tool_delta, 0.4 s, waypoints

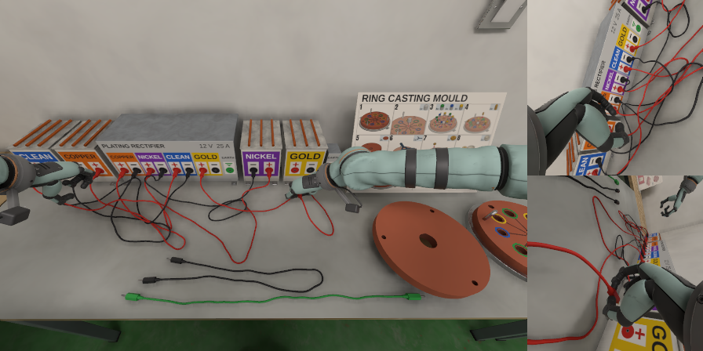R 100 454 368, 0 90 43, -100 0 0, 2, tips 15 29 90, 20 47 91, 5 38 53. L -410 347 284, -27 96 11, -37 0 -93, 9, tips 15 -24 91, 15 -55 91, 6 -37 62. Base. Head 0 34. Camera 508, 0 72 70, 100 0 0

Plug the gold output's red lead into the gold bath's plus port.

R500500500500500500498t502509496i497492495m500499500 L501500500500500500501t500500500i500500500m500500500 B500500500
